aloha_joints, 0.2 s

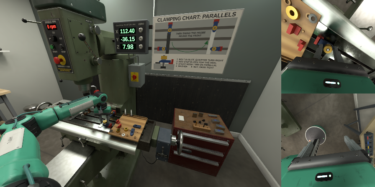R joints 162 71 -124 111 -57 115 -140, 393 -423 380, 0 0 -100, 0 -100 0, 110. L joints 52 79 -51 89 83 -91 44, 521 615 39, 0 0 -100, -60 80 0, 37. Torso joints 678. Base. Head 32 24. Camera 132 50 554, 77 48 -41, 53 -85 0
[0.905, 1.387, -0.891, 1.552, 1.455, -1.586, 0.764, 0.34, 2.822, 1.243, -2.164, 1.930, -1.002, 2.010, -2.441, 1.00, 0.678, 0.000, 0.000, 0.000, 0.559, 0.417]

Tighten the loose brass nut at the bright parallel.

[0.983, 1.395, -0.978, 1.551, 1.470, -1.578, 1.257, 0.34, 2.824, 1.239, -2.162, 1.925, -0.999, 2.013, -2.443, 1.00, 0.676, 0.000, 0.000, 0.000, 0.559, 0.417]
